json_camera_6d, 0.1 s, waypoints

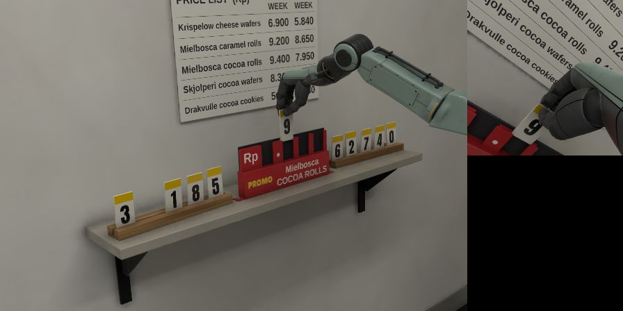R 147 -109 1396, -17 81 56, -54 -55 64, 0, tips 24 66 141, 28 79 152, 5 83 150, -16 101 145. Base. Camera 428, -6 -97 -23
{"arm": {"position": [0.147, -0.109, 1.396], "rotation": [-0.825, 0.193, -0.530, -0.538, -0.554, 0.635], "gripper": 0.000, "thumb": [0.024, 0.066, 0.141], "index": [0.028, 0.079, 0.152], "middle": [0.005, 0.083, 0.150], "ring": [-0.016, 0.101, 0.145]}, "base": [0.000, 0.000, 0.000]}

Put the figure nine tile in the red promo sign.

{"arm": {"position": [0.148, -0.088, 1.401], "rotation": [-0.825, 0.193, -0.531, -0.538, -0.554, 0.635], "gripper": 0.000, "thumb": [0.029, 0.082, 0.132], "index": [0.027, 0.061, 0.147], "middle": [0.005, 0.080, 0.149], "ring": [-0.016, 0.101, 0.145]}, "base": [-0.001, 0.000, 0.000]}
